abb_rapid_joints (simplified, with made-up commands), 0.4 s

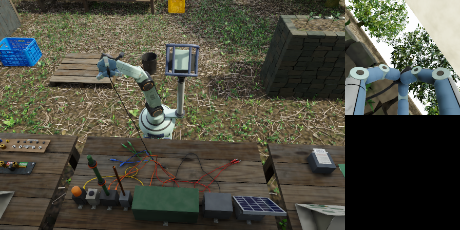R joints 59 0 39 110 58 6, 476 -111 763, 86 32 39, 11 -87 48, 6, tips 0 -13 132, 5 2 127, -11 8 133. Torso joints 26. Base. Camera 1263 189 1359, -67 -2 -74, -3 100 0
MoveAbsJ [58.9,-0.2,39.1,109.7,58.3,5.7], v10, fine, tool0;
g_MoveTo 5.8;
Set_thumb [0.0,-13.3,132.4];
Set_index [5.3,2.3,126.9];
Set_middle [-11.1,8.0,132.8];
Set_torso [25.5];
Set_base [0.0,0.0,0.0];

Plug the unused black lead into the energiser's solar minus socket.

MoveAbsJ [55.6,-0.2,38.7,113.0,51.4,1.5], v80, fine, tool0;
g_MoveTo 0.0;
Set_thumb [-1.0,-4.3,125.4];
Set_index [6.2,2.3,128.9];
Set_middle [-2.2,-0.1,123.9];
Set_base [0.1,0.0,0.0];
